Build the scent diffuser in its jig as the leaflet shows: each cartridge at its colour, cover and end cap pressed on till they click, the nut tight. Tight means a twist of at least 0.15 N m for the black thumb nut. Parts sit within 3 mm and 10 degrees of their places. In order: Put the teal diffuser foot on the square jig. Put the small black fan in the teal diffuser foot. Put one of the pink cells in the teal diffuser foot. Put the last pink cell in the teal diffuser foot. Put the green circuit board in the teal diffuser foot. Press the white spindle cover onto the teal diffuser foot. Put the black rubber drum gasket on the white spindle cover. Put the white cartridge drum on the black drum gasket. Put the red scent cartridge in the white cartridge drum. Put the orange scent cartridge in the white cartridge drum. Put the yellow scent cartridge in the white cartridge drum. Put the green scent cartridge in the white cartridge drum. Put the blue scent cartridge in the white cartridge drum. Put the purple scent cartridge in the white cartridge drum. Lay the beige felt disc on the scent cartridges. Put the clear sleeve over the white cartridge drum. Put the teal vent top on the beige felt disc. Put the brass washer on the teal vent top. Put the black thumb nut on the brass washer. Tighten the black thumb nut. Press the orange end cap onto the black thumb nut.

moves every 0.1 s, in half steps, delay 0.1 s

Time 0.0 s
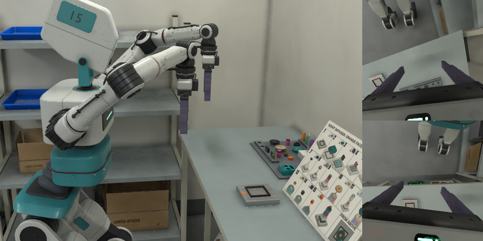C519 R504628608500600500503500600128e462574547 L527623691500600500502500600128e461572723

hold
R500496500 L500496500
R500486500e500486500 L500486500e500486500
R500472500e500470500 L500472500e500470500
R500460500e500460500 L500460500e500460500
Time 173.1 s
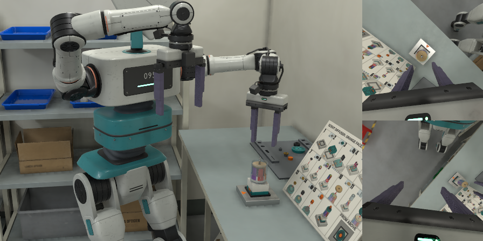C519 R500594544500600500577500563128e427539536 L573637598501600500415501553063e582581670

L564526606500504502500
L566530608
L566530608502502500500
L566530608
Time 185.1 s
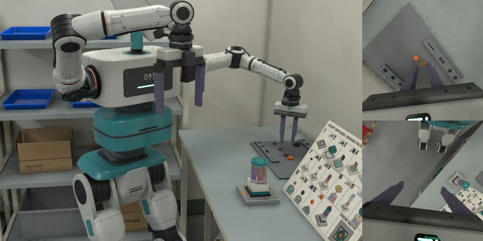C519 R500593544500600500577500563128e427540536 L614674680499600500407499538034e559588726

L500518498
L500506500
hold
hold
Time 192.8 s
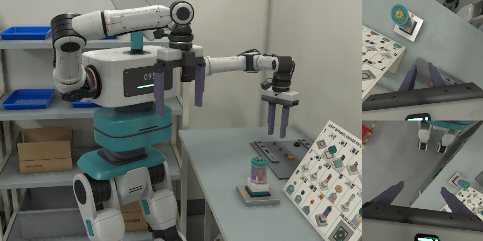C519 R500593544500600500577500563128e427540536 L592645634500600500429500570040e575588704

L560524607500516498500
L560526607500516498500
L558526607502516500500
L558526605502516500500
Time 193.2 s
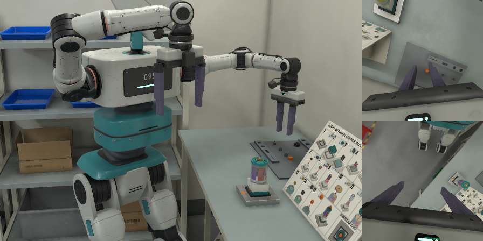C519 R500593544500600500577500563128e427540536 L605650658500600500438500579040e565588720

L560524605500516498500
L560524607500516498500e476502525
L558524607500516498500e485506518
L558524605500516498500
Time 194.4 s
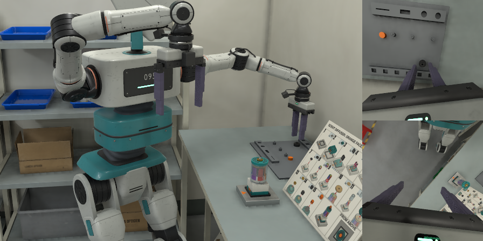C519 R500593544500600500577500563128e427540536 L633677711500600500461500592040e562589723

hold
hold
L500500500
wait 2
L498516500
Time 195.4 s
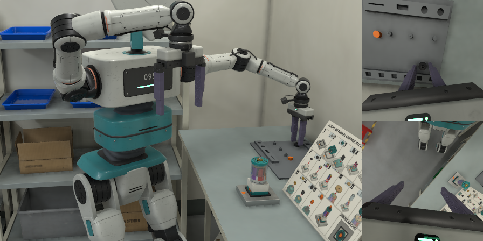C519 R500593544500600500577500563128e427540536 L633683711500600500461500592040e563590721

hold
hold
L498500502500500500476
hold
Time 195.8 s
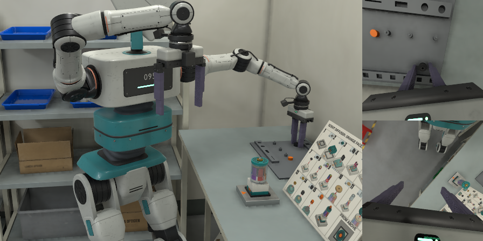C519 R500593544500600500577500563128e427540536 L633684711500600500461500592040e564590721

L500500500
hold
hold
hold
L500484500
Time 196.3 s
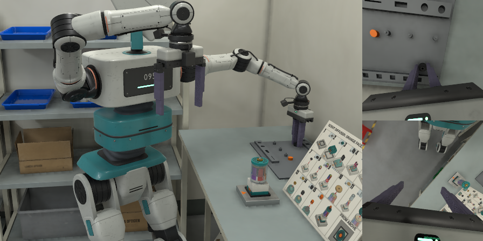C519 R500593544500600500577500563128e427540536 L633684711500600500461500592027e564590721

L499464496
L494438487
L485418474500496502500
L469424445500490502500e480498526
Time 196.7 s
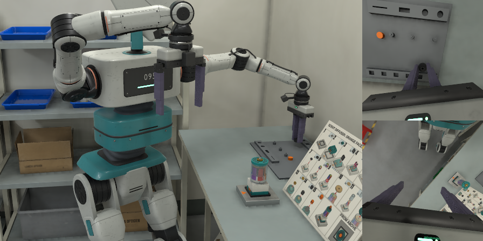C519 R500593544500600500577500563128e427540536 L632674709500600500460500592027e560588725

L455440417500486502500
L447456402500484502500
L442466395500484502500
L438468393498484502500
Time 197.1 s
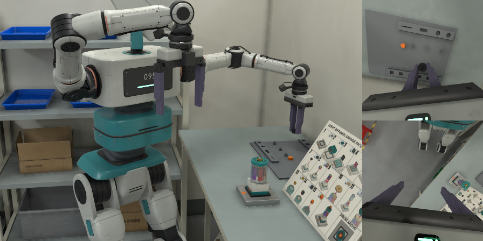C519 R500593544500600500577500563128e427540536 L622662691500600501451499587027e557588727

L438468393498484502500
L440468391498482502500
L440470391498482502500
L440470393500484502500
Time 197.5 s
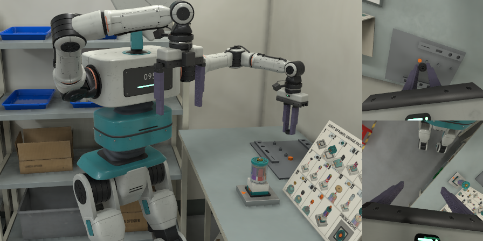C519 R500593544500600500577500563128e427540536 L611655670501600500441500581027e560587725

L440468393500484502500
L442468393500482502500
L442468395498482502500
Re500500500 L442468395498484502500e543496425
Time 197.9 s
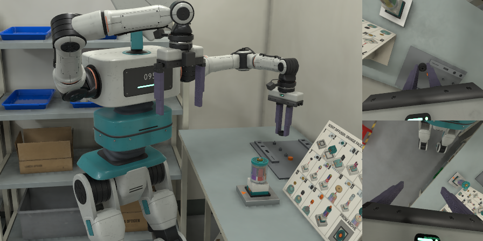C519 R500593544500600500577500563128e427540536 L597647643500600500430500571027e571589711

L442468395500484500500e542492415
L442466393500482500500e537488406
L440468393498482502500
L442468395498484502500
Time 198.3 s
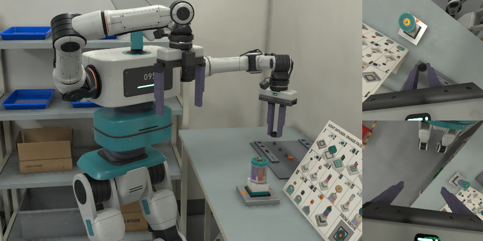C519 R500594544500600500577500563128e427540536 L584640619500600500421500561027e580586690

L443470397500484500500
L447484404500484500500
L455502415498486500500
L469532443498490500500
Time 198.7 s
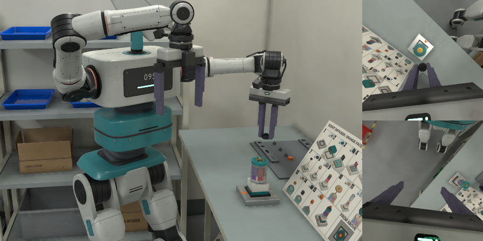C519 R500593544500600500577500563128e427540536 L572635597500600501414499551027e582584667

L482554469
L493552489e500512498
L498536498e501508506
L502518500
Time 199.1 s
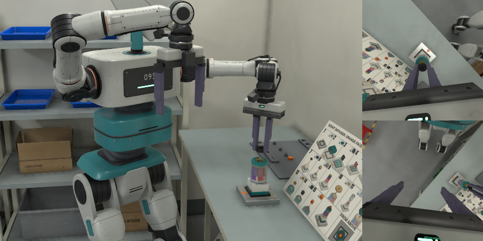C519 R500593544500600500577500563128e427540536 L569645591500600500413500549027e582587664

hold
hold
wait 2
L500506500
L500514502
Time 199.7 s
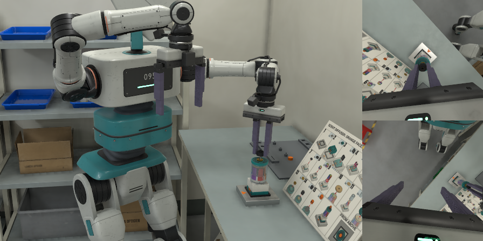C519 R500593544500600500577500563128e427540536 L569646591500600500413500549027e582588665

L500518502
L500516500
hold
L500504500
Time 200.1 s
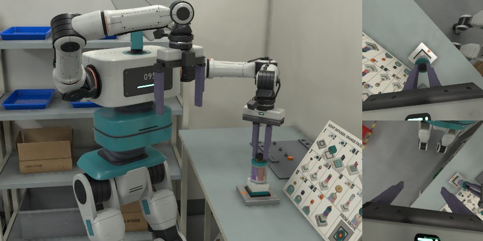C519 R500593544500600500577500563128e427540536 L569649591500600500413500549027e582589665

hold
hold
L500504500500544500500
L500504500500590500500
L500504500500608500500
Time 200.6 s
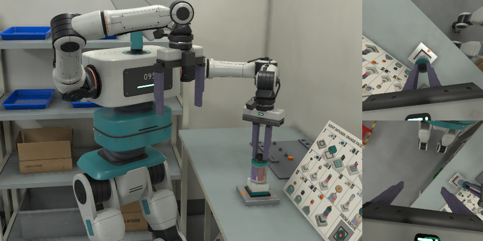C519 R500593544500600500577500563128e427540536 L569649591500600500426500567027e582590665

L500504500500608502500e502496502
L500504500500608502500
L500504500500610500500
L500504500500610500500
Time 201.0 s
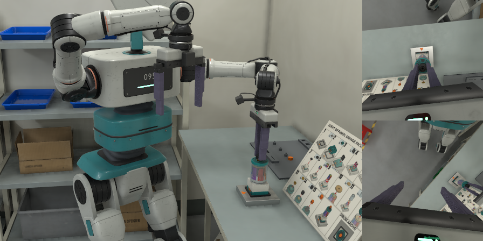C519 R500593544500600500577500563128e427540536 L569650591500600500499500600027e582589665

L500504500500608500500
L500504500500608500500e500496498
L500504500500610500500
L500504500500610500500
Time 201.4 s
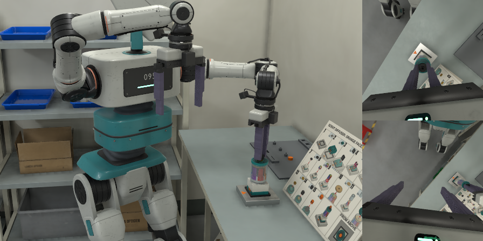C519 R500593544500600500577500563128e427540536 L569650591500600500573500569027e582589665

L500504502500608500500
L500504502500608500500
L500504500500610500500e500496498
L500504500500610500500
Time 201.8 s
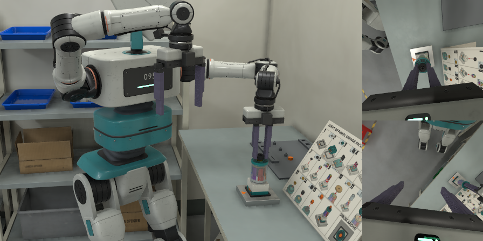C519 R500593544500600500577500563128e427540536 L569650591500600500600500504027e582590665

L500504500500608500500
L502504500500608500500
L502504500500610500500
L500504502500610500500e502494502
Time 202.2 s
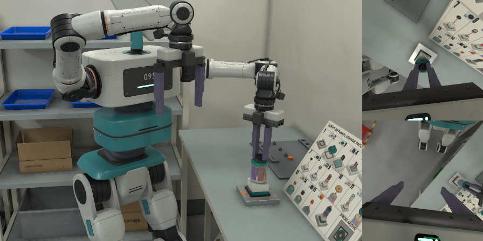C519 R500593544500600500577500563128e427540536 L569650591500600500570500429027e582590665

L500504502500608500500
L500504500500608500500
L502504500500610500500
L502504500500610500500
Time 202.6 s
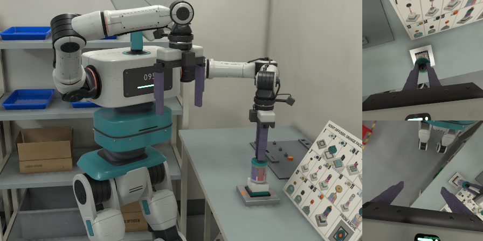C519 R500593544500600500577500563128e427540536 L569650591500600500496500400027e582590665

L500504500500608500500e500500500
L500504500500608500500
L500504500500608500500
L500504500500608500500e500500500
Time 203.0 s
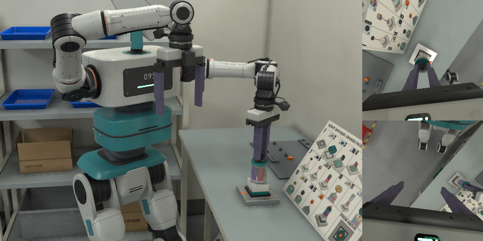C519 R500593544500600500577500563128e427540536 L569650591500600500417500444027e582590665

L500504500500602500500
L500504500500564500500
L502504500500522500500
hold
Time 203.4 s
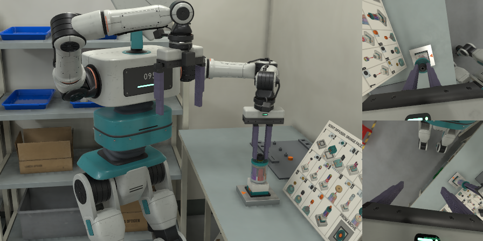C519 R500593544500600500577500563128e427539536 L569650591500600500400500499027e582590665

hold
L500504500500500500510
L500504500500500500506
hold
hold
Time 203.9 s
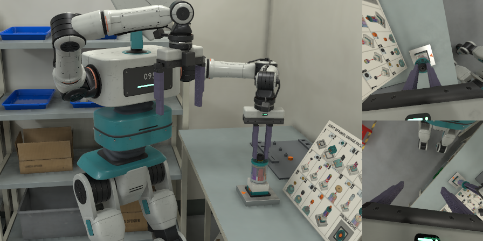C519 R500593544500600500577500563128e427539536 L569650591500600500400500499028e582590665

L500502500500492500500
L500500500500454500500
L500498500500414500500e502494502
L500498500500396500500
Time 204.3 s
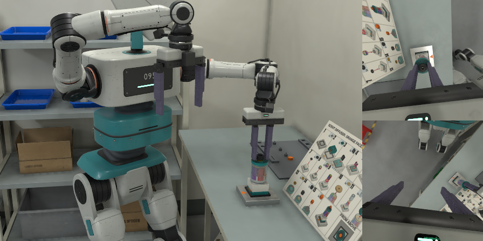C519 R500593544500600500578500563128e427539536 L569650591500600500403500475033e582590665

L500498500500392500500
L500500500500392500500
L500500500500392500500
L500500500500392500500e500496500
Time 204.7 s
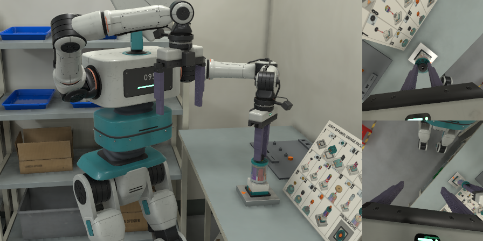C519 R500593544500600500577500563128e427540536 L569650591500600500452500412033e582590665

L500500500500392500500
L500500500500394500500
L500502500502394500500
L500500500502392500500e500496498
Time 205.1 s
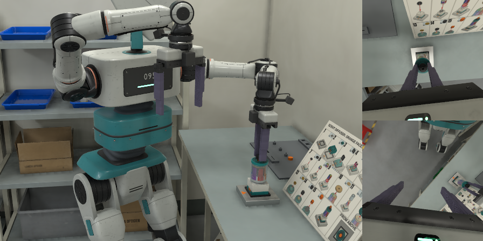C519 R500594544500600500577500563128e427540536 L569650591500600500541500409033e582590665

L500500500500392500500
L500498500500392500500
L500500500500392500500
L500500500500392500500e500496498
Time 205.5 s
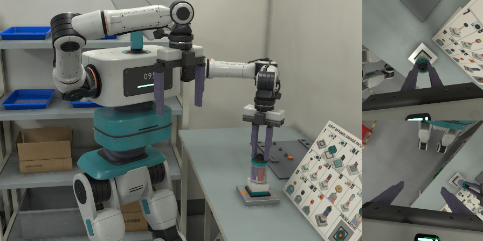C519 R500593544500600500577500563128e427539536 L569650591500600500591500460033e582590665

L500500500500392500500
L500498500500392500500
L500500500500392500500
L500502500500392500500e500496498
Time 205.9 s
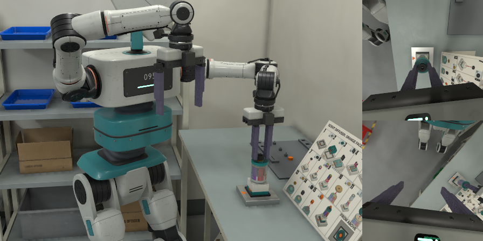C519 R500593544500600500577500563128e427540536 L569650591500600500592500540033e582590665

L500500500500394500500
L500498500500394502500
L500500500500392502500
L500500500500392500500e500496498
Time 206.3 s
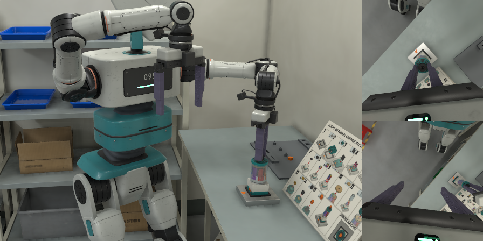C519 R500593544500600500577500563128e427540536 L569650591500600500523500597033e582590665

L500500500500392500500
L498500500500392500500
L500500500500392500500e500498498
L500500500500392500500
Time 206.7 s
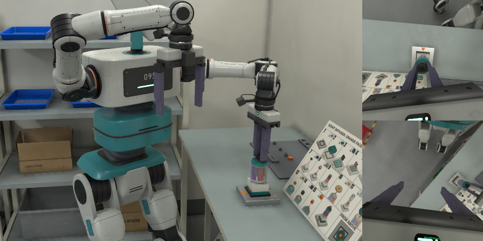C519 R500593544500600500577500563128e427540536 L569650591500600500444500583033e582589665

L500500500500400500483
L500500500500438500500
hold
hold
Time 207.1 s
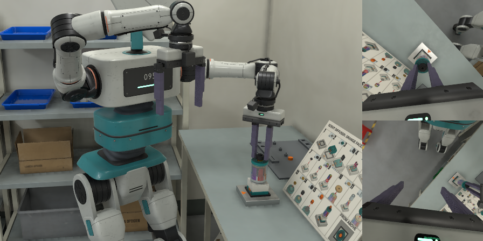C519 R500593544500600500577500563128e427540536 L569650591500600500412500547027e582590665

L500500500500500500500
hold
L500500500500508500500
L500500500500546500500
L500500500500586500500e502494502
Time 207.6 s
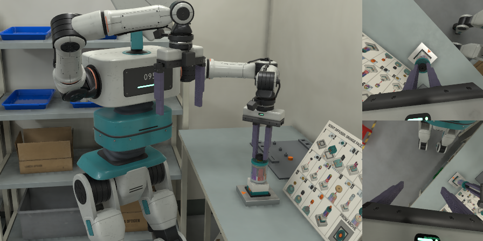C519 R500593544500600500577500563128e427540536 L569650591500600500415500553026e582590665

L500500500500604500500
L500500500500608500500
L500500500500608500500
L500500500500608500500
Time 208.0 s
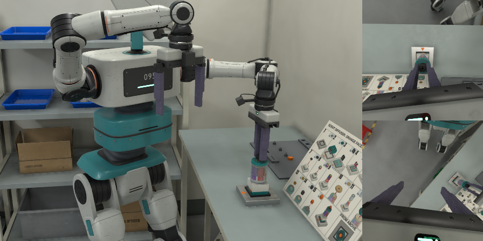C519 R500593544500600500577500563128e427540536 L569650591500600500478500598026e582589665

L500500500500608500500e500496498
L500500500500608500500
L500500502500608500500
L500500502500608500500
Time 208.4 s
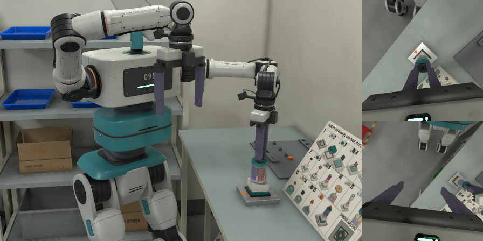C519 R500593544500600500577500563128e427540536 L569650591500600500565500576026e582590665

L500500500502608500500e501496496
L500500500502608500500
L500500500500608500500
L500500502500608500500
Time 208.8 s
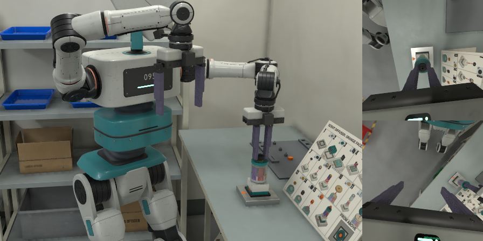C519 R500594544500600500577500563128e427540536 L569650591500600500599500514026e582590665

L500500502500608500500e500494498
L500500500500608500500
L500500500500608500500
L500500500500608500500
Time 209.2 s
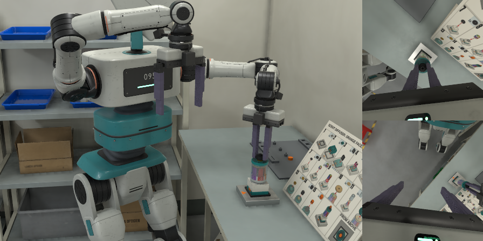C519 R500593544500600500577500563128e427540536 L569650591500600500577500436026e582589665

L500500500500608500500
L500500500500608500500e500496498
L500500500500608500500
L500500502500608500500
